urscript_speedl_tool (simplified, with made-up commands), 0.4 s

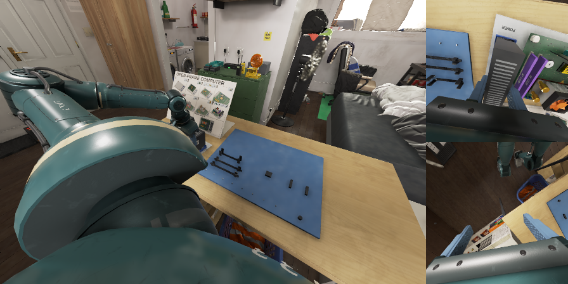R 397 201 -148, 0 100 1, -54 -1 84, 110. L -101 406 489, 13 98 16, -78 0 63, 40. Base. Head 57 40. Camera 496, 0 64 77, 100 0 0

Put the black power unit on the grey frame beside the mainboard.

right: speedl(in_tool([0.000, 0.000, 0.000, 0.00, 0.00, 0.00]), a=5)
right: rq_move(0)
left: speedl(in_tool([0.006, 0.000, 0.021, 0.02, -0.01, 0.02]), a=5)
left: rq_move(255)
set_base([0.000, 0.000, 0.000])
set_head([0.00, 0.00])
